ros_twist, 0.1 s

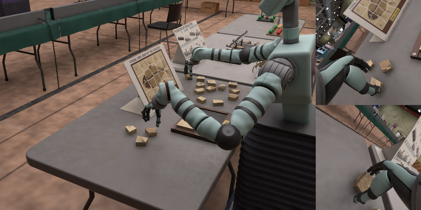R 684 -418 26, 0 0 -100, 73 -69 0, 69, tips 13 -2 104, 18 80 105, 3 80 105. L 521 372 103, 1 0 -100, -94 34 -1, 51, tips 13 -7 105, 18 -71 106, 3 -70 105. Base. Camera -55 1443 771, 41 -80 -44, -88 -47 2

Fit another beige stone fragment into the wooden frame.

right_twist: {linear: {x: 0.002, y: -0.001, z: -0.006}, angular: {x: 0.01, y: 0.02, z: 0.02}}
right_gripper: {position: 0.048}
right_thumb: {thumb_x: 0.000, thumb_y: 0.035, thumb_z: 0.000}
right_index: {index_x: 0.000, index_y: -0.047, index_z: 0.000}
right_middle: {middle_x: 0.000, middle_y: -0.044, middle_z: 0.000}
left_twist: {linear: {x: 0.000, y: 0.000, z: 0.000}, angular: {x: 0.00, y: 0.00, z: 0.00}}
left_gripper: {position: 0.052}
left_thumb: {thumb_x: 0.000, thumb_y: 0.000, thumb_z: 0.000}
left_index: {index_x: 0.000, index_y: 0.000, index_z: 0.000}
left_middle: {middle_x: 0.000, middle_y: 0.000, middle_z: 0.000}
cmd_vel: {linear: {x: 0.000, y: 0.000}, angular: {z: 0.00}}
